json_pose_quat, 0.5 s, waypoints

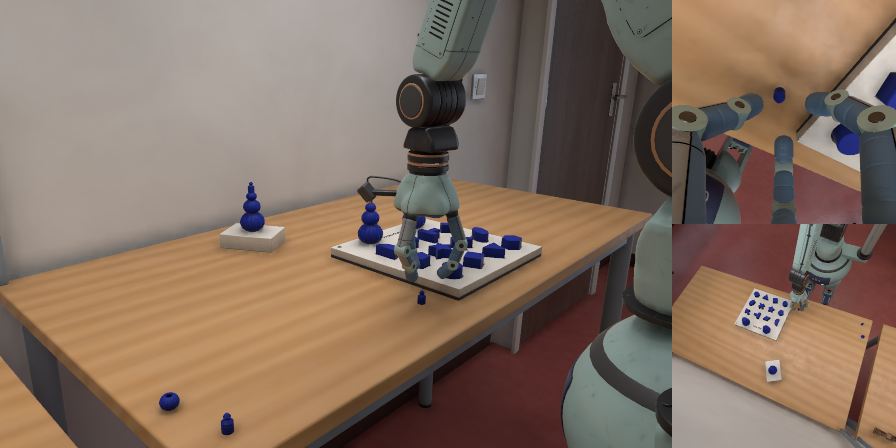R 334 -47 58, -1 0 -100, 5 -100 0, 41, tips 0 -28 146, 25 14 146, -25 14 147. Base. Camera -130 612 365, 67 -68 -29, -71 -70 0
{"arm": {"position": [0.334, -0.047, 0.058], "rotation": [0.001, -1.000, -0.023, 0.004], "gripper": 0.041, "thumb": [0.000, -0.028, 0.146], "index": [0.025, 0.014, 0.146], "middle": [-0.025, 0.014, 0.147]}, "base": [0.000, 0.000, 0.000]}

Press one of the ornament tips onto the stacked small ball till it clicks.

{"arm": {"position": [0.334, -0.047, 0.044], "rotation": [-0.001, -1.000, -0.019, 0.000], "gripper": 0.039, "thumb": [0.000, -0.026, 0.146], "index": [0.023, 0.013, 0.146], "middle": [-0.022, 0.013, 0.146]}, "base": [0.001, 0.000, 0.000]}
